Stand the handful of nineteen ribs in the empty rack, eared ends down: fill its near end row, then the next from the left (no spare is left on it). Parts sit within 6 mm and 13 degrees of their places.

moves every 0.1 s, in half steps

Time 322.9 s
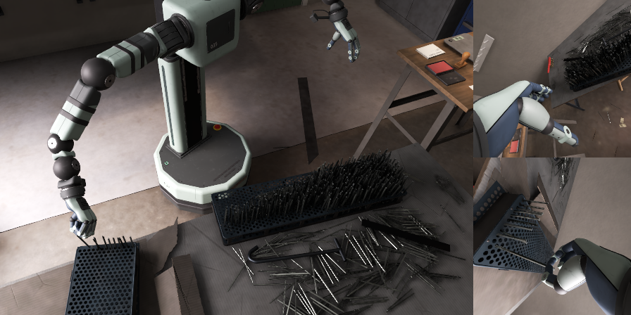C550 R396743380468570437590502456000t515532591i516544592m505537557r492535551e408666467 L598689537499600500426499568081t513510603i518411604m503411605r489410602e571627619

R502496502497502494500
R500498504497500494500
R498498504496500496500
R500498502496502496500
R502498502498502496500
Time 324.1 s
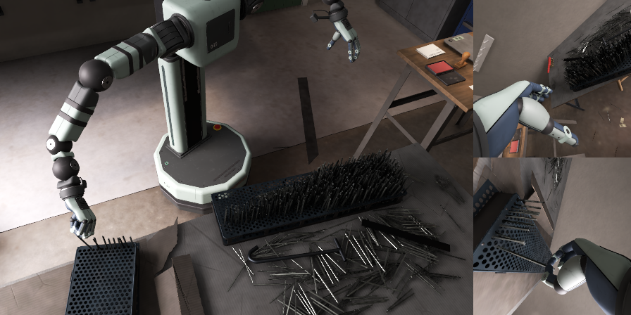C550 R396743380471570434589494455000t515532591i516544592m505537557r492535551e406668468 L598689537499600500426499568081t513510603i518411604m503411605r489410602e571627619

R499498508
R499500506502500500500
R500502502502500500500
R500508502502500500500
R500510502
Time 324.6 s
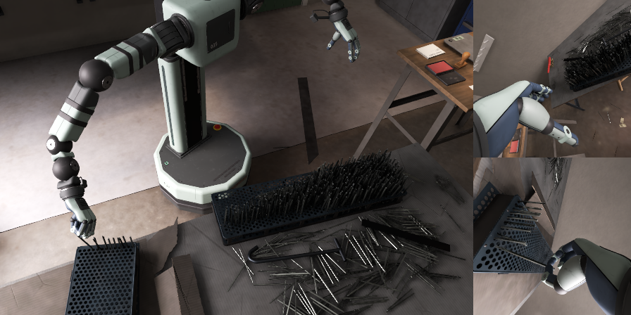C550 R396745381471571436589495454000t515532591i516544592m505537557r492535551e406668468 L598689537499600500426499568081t513510603i518411604m503411605r489410602e571627619

R500508502
R500504502
R500502504
hold
hold
hold
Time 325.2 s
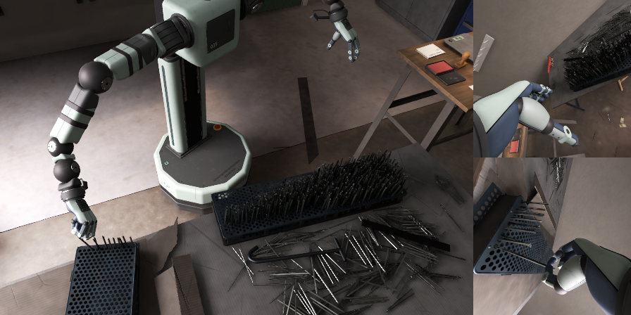C550 R396747381471572436589495454000t515532591i516544592m505537557r492535551e405670469 L598689537499600500426499568081t513510603i518411604m503411605r489410602e571627619

R500498502
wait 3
R502496504
R502498504498500502500
R504498504
hold
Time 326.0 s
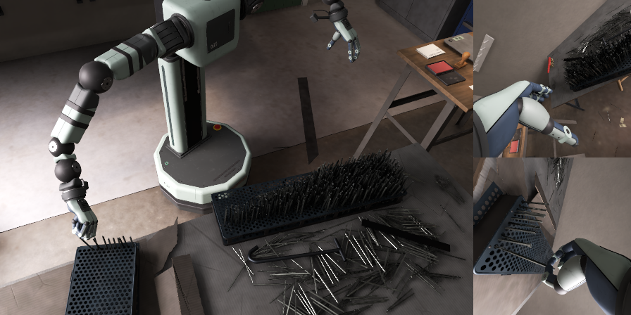C550 R396747381471571436589495454000t515532591i516544592m505537557r492535551e405669468 L598689537499600500426499568081t513510603i518411604m503411605r489410602e571627619

R502498504500500502500
R502498504498500502500
R502498504498500502500
R502498504498500502500
R502500504
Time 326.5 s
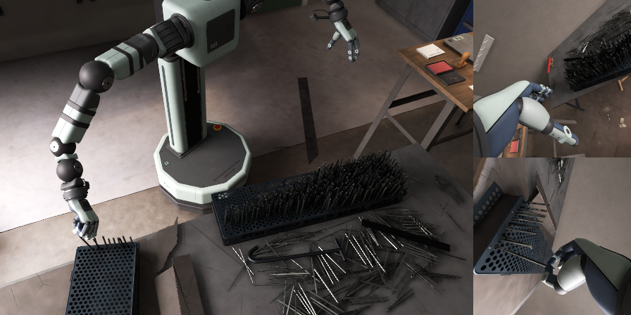C550 R396747381470569435589496454000t515532591i516544592m505537557r492535551e406669468 L598689537499600500426499568081t513510603i518411604m503411605r489410602e571627619

R502502504500500502500
R502506504
R502510504
R500510504
R500508504
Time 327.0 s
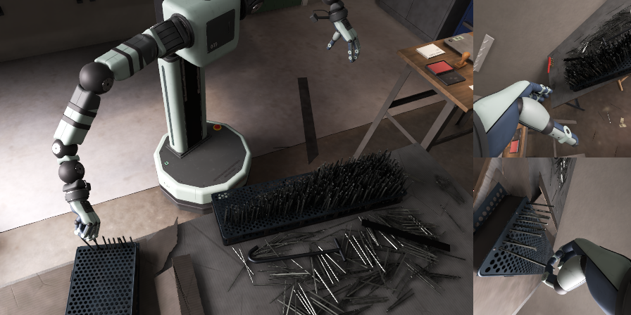C550 R396749381469569435589497454000t515532591i516544592m505537557r492535551e406670468 L598689537499600500426499568081t513510603i518411604m503411605r489410602e571627619

R502506504
hold
hold
hold
R499502506496500502500
R499506510492500501500
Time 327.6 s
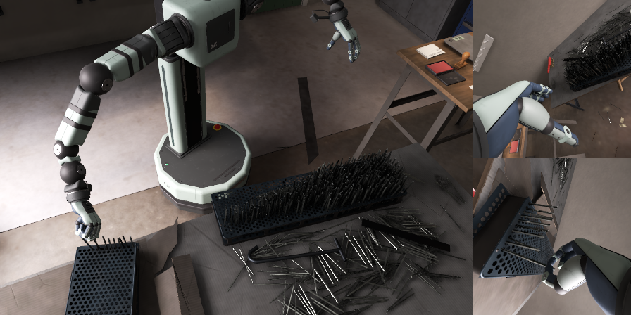C550 R397751382468568434589497454000t515532591i516544592m505537557r492535551e405671468 L598689537499600500426499568081t513510603i518411604m503411605r489410602e571627619

R499508512490500501500
R501508512490500501500
R501510512490500501500
R501510512490500501500
R501508510492500501500
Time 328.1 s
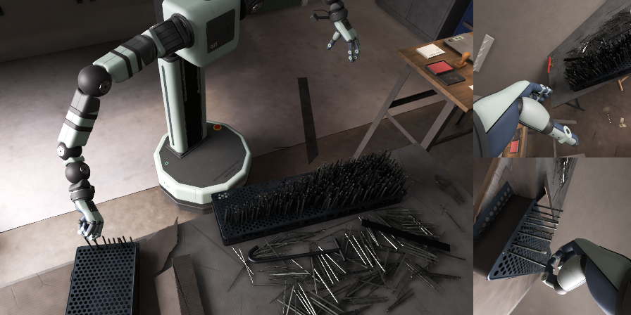C550 R397754384468562428589494455000t515532591i516544592m505537557r492535551e403674470 L598689537499600500426499568081t513510603i518411604m503411605r489410602e571627619

R501506510494500501500t501502499
R501502506t500501500i500499500
Rt500499500i500501500
R500498502498500500500
Rt500498500i500502500
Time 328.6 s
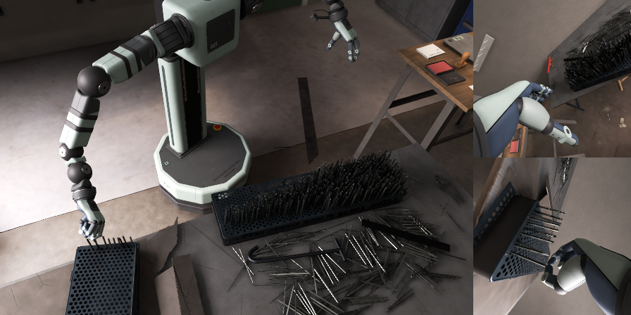C550 R397755385468560427589493455000t515532591i516545592m505537557r492535551e402675470 L598689537499600500426499568081t513510603i518411604m503411605r489410602e571627619

Rt500496500i499505500m500500502r500499502
Rt500493500i499508500m500500503r500499503
Ri499508500m500500504r500499503
Rt500496500r500500503
Rt500499500m500500502
hold
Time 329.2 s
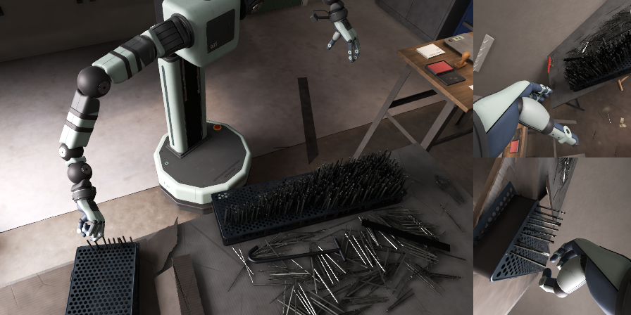C550 R397755385468560427589493455008t514525591i515554592m505536562r492534555e402675470 L598689537499600500426499568081t513510603i518411604m503411605r489410602e571627619

Rm500500501
hold
R500494502
R500490502
R500484502
R500480502
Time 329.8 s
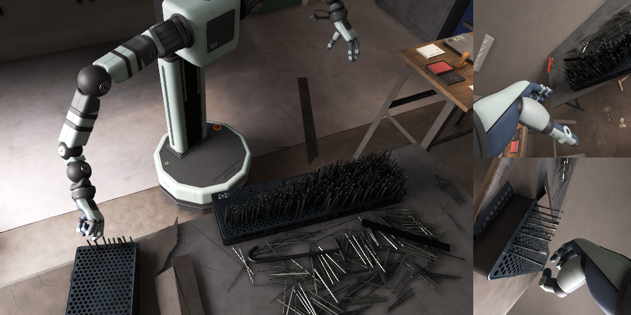C550 R397753385468560426589493455008t514525591i515554592m505536562r492534555e403674470 L598689537499600500426499568081t513510603i518411604m503411605r489410602e571627619

R500484504
R500492504
hold
hold
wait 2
R503480508t500498500i500501499e510478497
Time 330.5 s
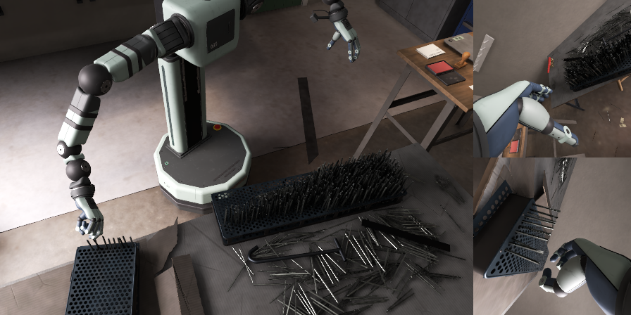C550 R397752385468560427589493455008t514525591i515554592m505536562r492534555e404672469 L598689537499600500426499568081t513510603i518411604m503411605r489410602e571627619

R508462517t499495500i499505499e521458492
R529448529504504496500t499491500i499508499e539430488
R552448541509508491500t499490500i499511500
R576462548513512487500t498489500i499511500
R592484549518514484500t499488504i499511504
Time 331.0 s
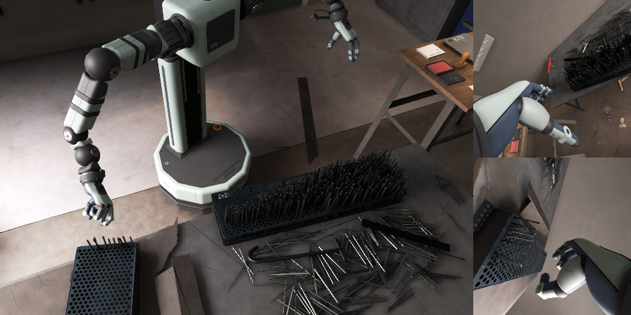C550 R407742393468565432586490450024t513515591i514565591m505536562r492534555e415655467 L599689537499600500426499568081t513510603i518411604m503411605r489410602e571627619

R602496550520514482500t499489506i499511507
R602498550520514480500t500493505
R601496552520516480500e539452510
R601496552520516482500t500498502i500500501e535456511
R603496552520514482500
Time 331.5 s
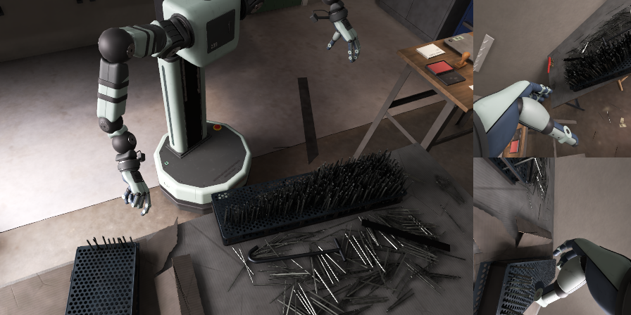C550 R434742406472581449576486437040t512504597i513576598m505536562r492534555e426641468 L598689537500600501426499568081t513510603i518411604m503411605r489410602e571627619

R602496550520514480500t500499501
R600496550518516480500
R600496550518516482500
R600498550520514482500
R600498550520514482500e548484507
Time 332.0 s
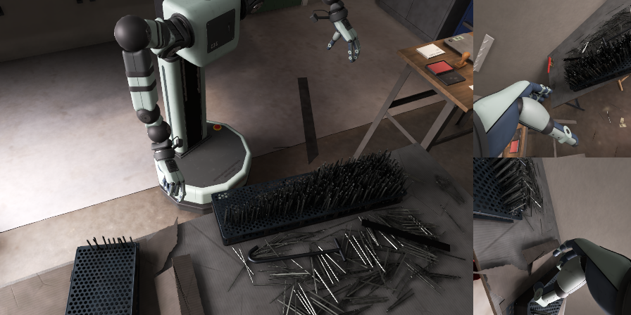C550 R461742418482592466564485425040t512503598i513575598m505536562r492534555e438634470 L598689537499600501426499568081t513510603i518411604m503411605r489410602e571626619

R598498550520516480500
R598498550520516480500
R598498550520516482500
R600498550518516482500
R600498550518516480500
